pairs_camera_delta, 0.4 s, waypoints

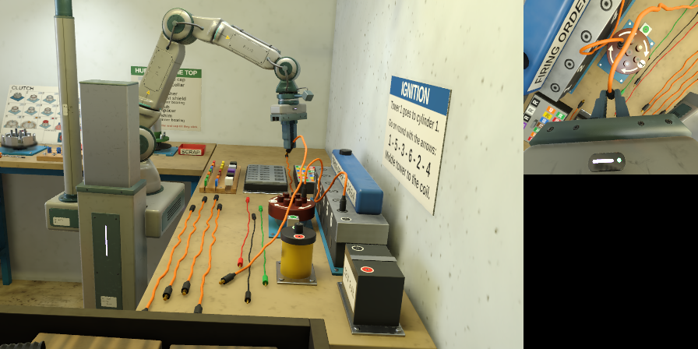R 85 -91 1471, 4 99 16, -74 14 -65, 13. Base. Camera 512, 4 -97 -26

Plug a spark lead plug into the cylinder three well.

position x=+77 y=+26 z=-33 rotation rx=-12.7 ry=-11.8 rz=-19.6 grip=-13 | base forward=+0 left=+0 turn_left=+0.0
